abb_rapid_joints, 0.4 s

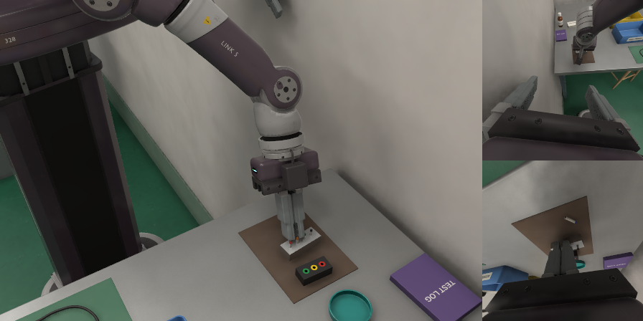R joints -48 76 37 22 -40 43 95, 489 146 852, 42 -19 -89, 31 95 -5, 5. L joints 101 -10 73 127 81 49 -29, 212 289 1058, 78 -8 -62, -27 -94 -22, 94. Torso joints 850. Camera 886 -244 1470, -61 45 -65, 62 79 -3
T_ROB_R: MoveAbsJ [-48.2,76.1,37.0,21.8,-39.5,43.3,94.7], vmax, fine, tool0;
T_ROB_R: g_MoveTo 5.5;
T_ROB_L: MoveAbsJ [101.0,-10.0,73.0,126.8,81.4,49.2,-29.0], vmax, fine, tool0;
T_ROB_L: g_MoveTo 94.0;
Set_torso [850.5];

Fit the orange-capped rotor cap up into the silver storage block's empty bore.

T_ROB_R: MoveAbsJ [-48.2,75.3,37.5,22.2,-39.6,43.2,94.7], vmax, fine, tool0;
T_ROB_R: g_MoveTo 7.7;
